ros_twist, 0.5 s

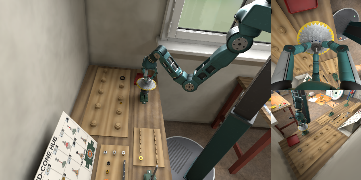R 473 109 196, -2 -1 -100, -98 21 2, 37, tips 0 -24 152, 25 14 153, -24 14 153. Base. Camera -44 929 914, 45 -61 -66, -74 -66 11

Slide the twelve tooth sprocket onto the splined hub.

twist: {linear: {x: 0.000, y: 0.000, z: -0.011}, angular: {x: 0.00, y: 0.00, z: 0.00}}
gripper: {position: 0.022}
thumb: {thumb_x: 0.000, thumb_y: -0.018, thumb_z: 0.010}
index: {index_x: 0.016, index_y: 0.008, index_z: 0.010}
middle: {middle_x: -0.016, middle_y: 0.008, middle_z: 0.011}
cmd_vel: {linear: {x: 0.000, y: 0.000}, angular: {z: 0.000}}
